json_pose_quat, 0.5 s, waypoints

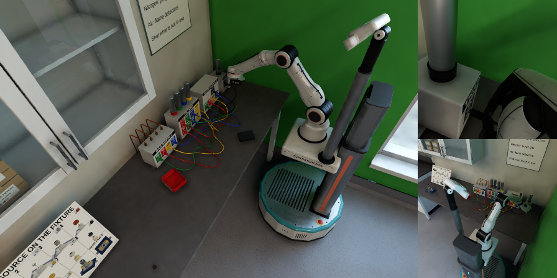R 754 -244 892, 34 -1 -94, -2 -100 0, 0, tips 23 57 155, 26 78 158, 9 64 89, -14 60 80, -31 59 72. Base. Camera -7 1182 2049, 39 -55 -73, -86 -51 -7
{"arm": {"position": [0.754, -0.244, 0.892], "rotation": [0.002, 0.985, -0.008, 0.173], "gripper": 0.000, "thumb": [0.023, 0.057, 0.155], "index": [0.026, 0.078, 0.158], "middle": [0.009, 0.064, 0.089], "ring": [-0.014, 0.060, 0.080], "little": [-0.031, 0.059, 0.072]}, "base": [0.000, 0.000, 0.000]}

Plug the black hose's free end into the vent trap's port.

{"arm": {"position": [0.771, -0.241, 0.900], "rotation": [0.002, 0.984, -0.002, 0.177], "thumb": [0.030, 0.090, 0.132], "index": [0.034, 0.043, 0.132], "ring": [-0.014, 0.060, 0.079]}}
